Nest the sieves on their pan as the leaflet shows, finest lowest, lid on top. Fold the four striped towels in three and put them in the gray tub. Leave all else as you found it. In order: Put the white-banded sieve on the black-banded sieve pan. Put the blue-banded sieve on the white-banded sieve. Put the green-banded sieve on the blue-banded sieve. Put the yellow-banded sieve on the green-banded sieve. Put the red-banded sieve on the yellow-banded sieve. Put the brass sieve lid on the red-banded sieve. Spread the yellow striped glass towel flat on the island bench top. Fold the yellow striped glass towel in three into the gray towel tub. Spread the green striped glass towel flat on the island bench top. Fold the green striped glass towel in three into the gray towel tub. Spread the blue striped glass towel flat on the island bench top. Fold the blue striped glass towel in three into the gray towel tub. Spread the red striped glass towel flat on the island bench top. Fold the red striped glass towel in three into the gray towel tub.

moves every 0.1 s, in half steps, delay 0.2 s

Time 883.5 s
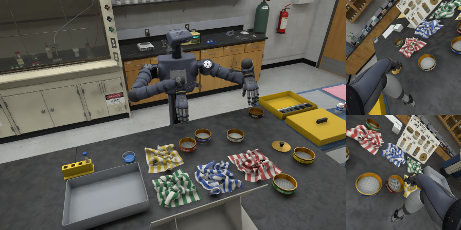C532 R510681542500600500509500400096t515488623i521606624m504606625r487607622l472604602e431657575 L610668565500600500490500600096t515512623i521394624m504394625r487393622l472396602e633672644

hold
Lt500501499i500498499
Lt500508497i500491496m500495498r500498499
Lt499515492i500484491m500490494r500492495l499495497
Lt501520487i500478485m500481487r500485490l499489492
Lt501517486m500481486r500483488l498482484
Lt499510491i500490490m500487490l499487487
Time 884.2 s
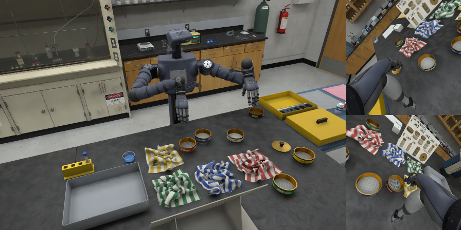C532 R510681542500600500509500400096t515488623i521606624m504606625r487607622l472604602e431657575 L610668565500600500490500600096t515519620i521389622m504389623r487391620l472395602e633672644

Lt499506494i500495494m500493494r500492494
Lr500494495l499496495
Lt501499501i500501501m500501501r500498498l500499499
R492498501 L498502498t500495504i500505504m500505504r500505504l501503503
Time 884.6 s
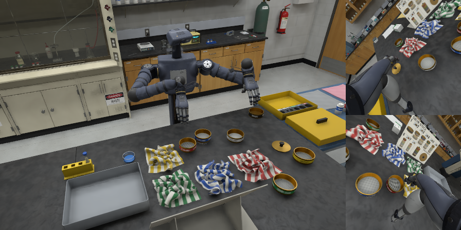C532 R510681542500600500509500400096t515488623i521606624m504606625r487607622l472604602e431657575 L610668565500600500490500600096t515536607i521371608m504371609r487374608l471380589e633672644

R482496503500502500500 L494504494500498500500t500495505r500505504
R461494507 L487510485500496500500t500495505i500506505m500505505r500505504
R441490510500504500500 L480516474500496500500t500496503i500504504m500505504r500504503
R427488513500506500500e435488517 L478518468500494500500t500497502i500504504m500505504
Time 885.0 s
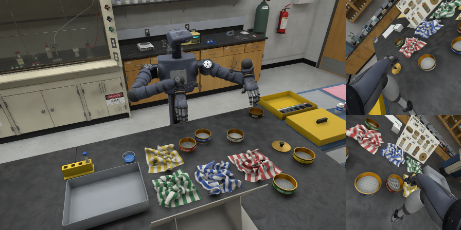C532 R509681542500600500509500400096t515488623i521606624m504606625r487607622l472604602e429657576 L610668564500600500490500600096t515534609i521374610m504373611r487374608l471381590e633672643

R421488512500506500500e426478523 L476520468500492500500t500497501i500503502r500502502
R421488514502504500500e424478528 L476520468500494500500t500497502
R421486514502504500500e427490533 L476520468500494500500i500504501m500502500
R421486514500506500500 L476522468498494498500t500500501i501500500m501500500
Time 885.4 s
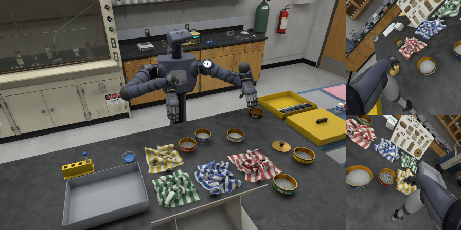C532 R493679545500600499505499400096t515488623i521606624m504606625r487607622l472604602e415655579 L605673558499600500485500599096t515528613i521379615m504379616r487379612l471382592e630675637

R421488514500506500500 L476522466498492498500t500499500i500502501m500501500
R421486514500506500500 L476520466500492500500t500492503i500505502m500503501
R421486512502506502500 L476520468500494500500t500500499i500499500m500499500
R421486512502504502500 L476522468500494500500t500502499i500497499
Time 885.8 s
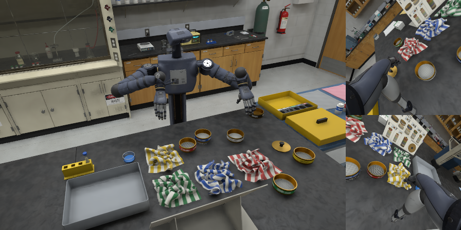C532 R476676548501600500501500400096t515488623i521606624m504606625r487607622l472604602e399653588 L600677550500600500480500598096t515526615i521381616m504380617r487379613l471382592e626677631

R421486514500504500500 L476522468500492500500
R421488514500506500500 L476522468498494500500
R421488514500506500500 L476522468498494500500
R421486512500506500500 L478522468500494500500
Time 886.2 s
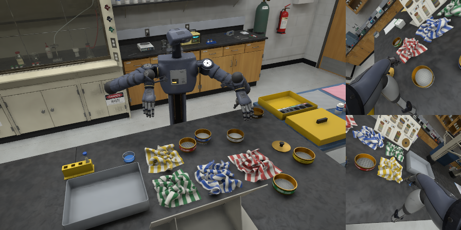C532 R458673551500600500497500400096t515488623i521606624m504606625r487607622l472604602e386652599 L594682543500600501475499597096t515526615i521381616m504380617r487379613l471382592e621679624

R421488514502506500500 L480524470500494500500
R421488516502508500500 L484530477500494500500
R422488520500510500500 L491538485
R424488522500510502500 L494544494
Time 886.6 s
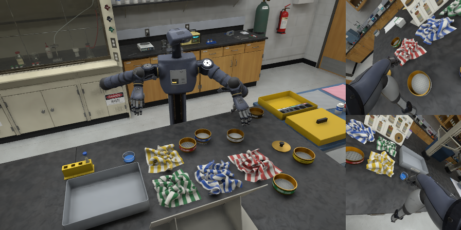C532 R440670554500600500493500400096t515488623i521606624m504606625r487607622l472604602e374650614 L589687536500600500470500596096t515526615i521380616m504379617r487379613l471382592e616682619

R428488523500510500500 L498546500
R443490518500510500500 L500540500
R461494513 L502528500
R479498507500504500500 L502516500
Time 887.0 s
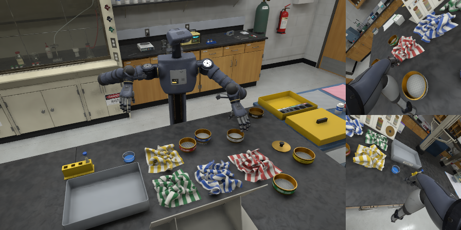C532 R423668559500600500485500401096t515488623i521606624m504606625r487607622l472604602e367648630 L588697534500600501469499595096t515526615i521380616m504379617r487379613l471382592e614686620

hold
R500500500 L500500500
hold
hold
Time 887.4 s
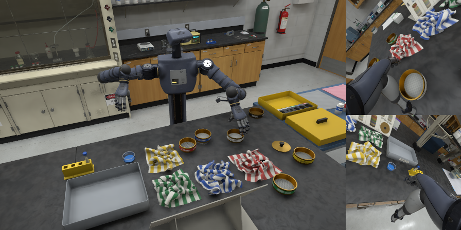C532 R418667561500600500482500402096t515488623i521606624m504606625r487607622l472604602e365647635 L588701534500600500469499595096t515526615i521380616m504379617r487379613l471382592e614687622

L500504500
L500510500
L500524500
L500538500
L500546500498500500500
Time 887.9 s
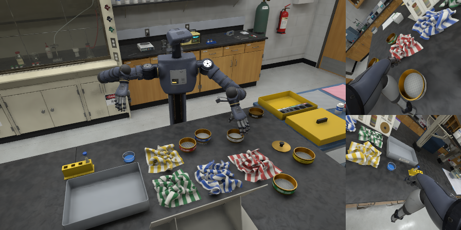C532 R418667561500600500482500402096t515488623i521606624m504606625r487607622l472604602e365647635 L588702534500600500469500595096t515526615i521380616m504379617r487379613l471382592e614688622

L500546500
L500538500
L500526500
L500514500
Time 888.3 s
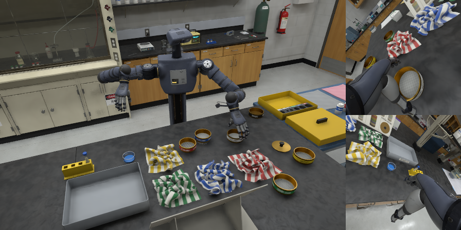C532 R418667561500600500482500402096t515488623i521606624m504606625r487607622l472604602e365647635 L588710534500600500469500595096t515526615i521380616m504379617r487379613l471382592e614692625

hold
hold
Lt500500501i500501501m500501501r500501501
Lt500493504i500510506m500510506r500509506l500507506
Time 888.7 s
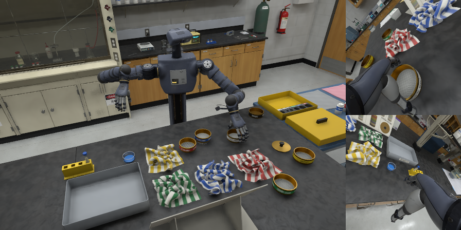C532 R418667561500600500482500402096t515488623i521606624m504606625r487607622l472604602e365647635 L588715534500600500469500595096t515526615i521380616m504379617r487379613l471382592e614693626

Lt500488507i500513508m500513508r500512508l500510508
Li500513507m500513507r500513507l500510508
Li500506504m500510504r500511504l501510507
Lt500497502i500502501m500505501r500505501l501505503
Lt500501500i500501500m500499500r500504500l501505503
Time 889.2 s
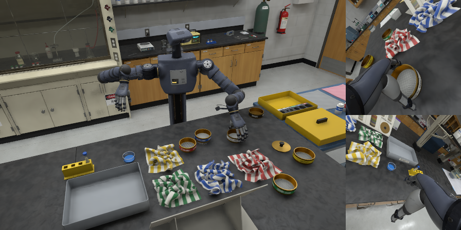C532 R418667561500600500482500402096t515488623i521606624m504606625r487607622l472604602e365647635 L588715534500600500469500595096t515517621i521392623m504391624r487390620l471391599e614693626

Lt500489503i500506502m500499500r500502500
Lt501479505i499510503m500502500
Lt501473506i499511503m500505501
hold
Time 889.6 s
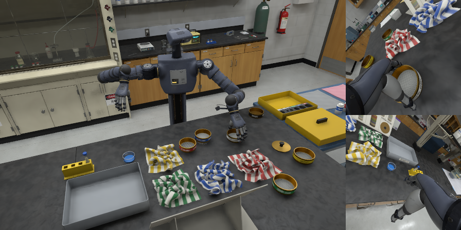C532 R418667561500600500482500402096t515488623i521606624m504606625r487607622l472604602e365647635 L588715534500600499469501595096t515517621i521393624m504394625r488397621l472398603e614693626

Lt501477504i499512503
hold
Lt501482504i499509503m499500500
Lt501487503i499507502
Lt501492502i500505501m500499499
L502496498t501493502
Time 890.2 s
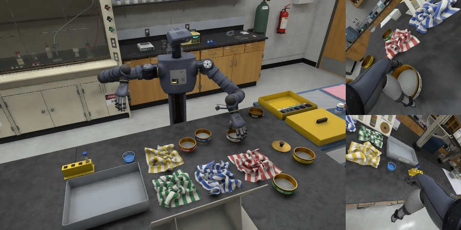C532 R418667561500600500482500402096t515488623i521606624m504606625r487607622l472604602e365647635 L588714534500600499469501595096t515514622i521392623m504397626r488398621l473399604e614693626

L502484498t500494502m500499500
L502462500500498498500t499495501i499504501m500498500
L502442504t499496501
L513442519502496500500t500497501i500499500m500505500r500501500
L531458538502490500500t500499501i500499500m500503500r500499500
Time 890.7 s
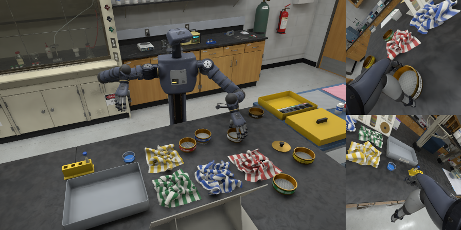C532 R418667561500600500482500402096t515488623i521606624m504606625r487607622l472604602e365647635 L588711534500600500469500595096t515512623i521397625m504395625r488398621l473399604e614692625

L542476551500488500500
L548490560500486500500r500499500
L548496562500486500500e542486557
L548498560502486500500
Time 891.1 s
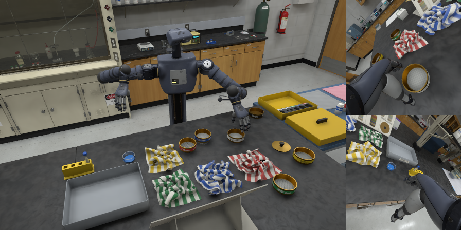C532 R418667561500600500482500402096t515488623i521606624m504606625r487607622l472604602e365647635 L594701541501600500463500593096t515509624i521398625m504398625r488397621l473399604e619688628

L548496560502486500500
L548496560500486500500
L548498562500486500500
L548500562502486502500
